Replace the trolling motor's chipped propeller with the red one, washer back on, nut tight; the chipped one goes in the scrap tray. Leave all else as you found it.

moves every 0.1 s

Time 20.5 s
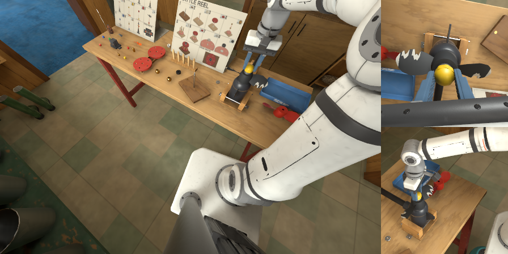C564 R561598364500600501406500535032e549515276

hold
R500500499500500500512
hold
hold
hold
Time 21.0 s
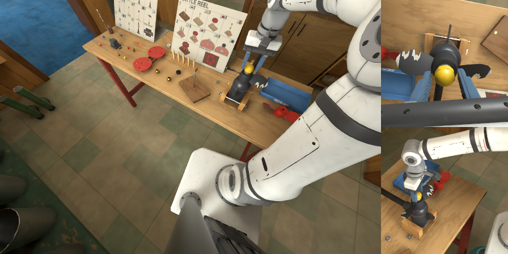C564 R561598364500600501406500535044e549515276

R500500501500514500500
R500500500500538499500
R500500500500555499500
R500500500500561500500
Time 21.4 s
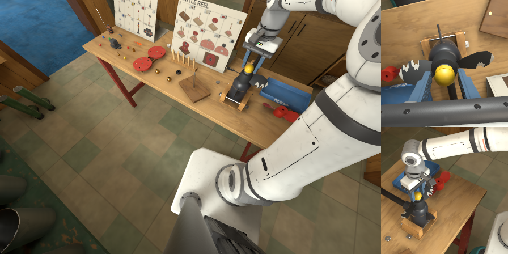C564 R561598364501600500432500573044e548515276

R500500500500562500500
R500500500500562500500
R499499500500561499500
R500499500500561499500
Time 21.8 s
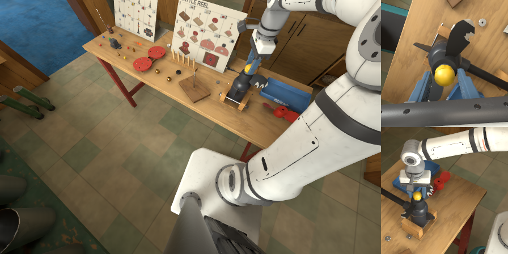C564 R561598364500600500515500599044e549515276

R500500500500562500500
R500500500500562500500
R500500500500562500500
R500500500500562500500
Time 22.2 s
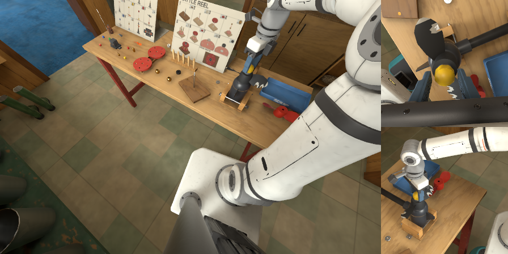C564 R561598364500600500587500550044e549515276

R500500500500562500500
R500500500500561499500
R500500500500561499500
R500500500500562500500
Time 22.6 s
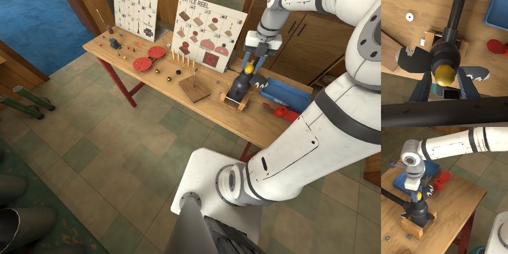C564 R561598364500600500593500464044e549515276

R500499500500562500500
R500499500500562500500
R500500500500562500500
R500500500500562499500
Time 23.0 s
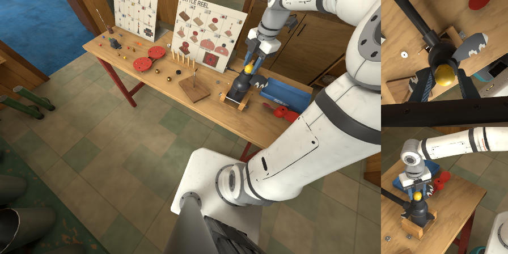C564 R561598364499600500540500408044e549515276

R500500500500562499500
R500500500500561499500
R500500499501561500500
R500500500501562500500
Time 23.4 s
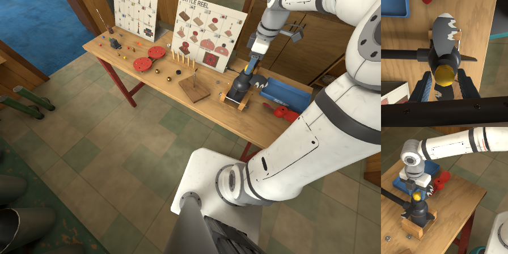C564 R561598364500600500453500412044e549515276

R500499500500562500500
R500500500500562499500
R500500500500548499500
R500500499500524500500
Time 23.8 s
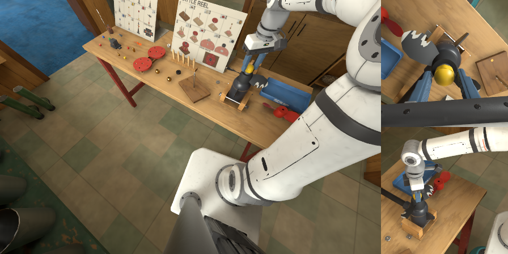C564 R561598364500600501401501486044e549515276

R500500500500507500500
hold
hold
hold
R500499500500500500460
